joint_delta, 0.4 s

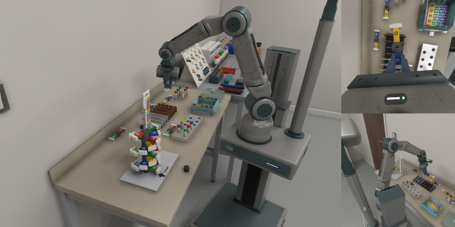R joints 51 18 -29 107 -13 50 83, 111 -484 1004, -29 -19 -94, -44 90 -5, 14. Torso joints 471. Base. Camera 1112 292 1491, -71 -54 -46, -61 79 2

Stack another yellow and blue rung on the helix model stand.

R385415521529450591590486 B500500500
